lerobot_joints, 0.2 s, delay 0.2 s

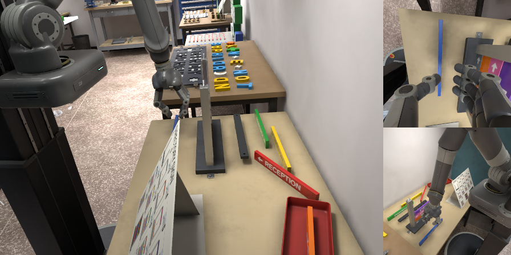R joints -63 42 -11 130 27 5 19, 320 308 122, 12 1 -99, 99 13 12, 28, tips 0 -27 176, 30 25 178, 0 24 178, -30 25 178. Torso joints 893. Base. Camera 607 -716 623, -19 86 -48, 98 17 -9
{"j1.pos": -63.3, "j2.pos": 42.4, "j3.pos": -10.5, "j4.pos": 130.3, "j5.pos": 27.1, "j6.pos": 4.7, "j7.pos": 19.1, "grip.pos": 18, "thumb_x.pos": 0.0, "thumb_y.pos": -26.7, "thumb_z.pos": 176.2, "index_x.pos": 30.3, "index_y.pos": 24.6, "index_z.pos": 178.4, "middle_x.pos": 0.0, "middle_y.pos": 24.4, "middle_z.pos": 178.2, "ring_x.pos": -30.3, "ring_y.pos": 24.6, "ring_z.pos": 178.4, "t1.pos": 892.9, "forward.pos": 0.0, "left.pos": 0.0, "turn_left.pos": 0.0}

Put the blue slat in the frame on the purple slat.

{"j1.pos": -61.3, "j2.pos": 48.9, "j3.pos": -5.4, "j4.pos": 128.4, "j5.pos": 29.8, "j6.pos": -1.6, "j7.pos": 21.5, "grip.pos": 18, "thumb_x.pos": 0.0, "thumb_y.pos": -26.6, "thumb_z.pos": 176.2, "index_x.pos": 30.3, "index_y.pos": 24.6, "index_z.pos": 178.7, "middle_x.pos": 0.0, "middle_y.pos": 24.5, "middle_z.pos": 178.2, "ring_x.pos": -30.3, "ring_y.pos": 24.8, "ring_z.pos": 178.3, "t1.pos": 893.0, "forward.pos": 0.1, "left.pos": 0.0, "turn_left.pos": 0.0}
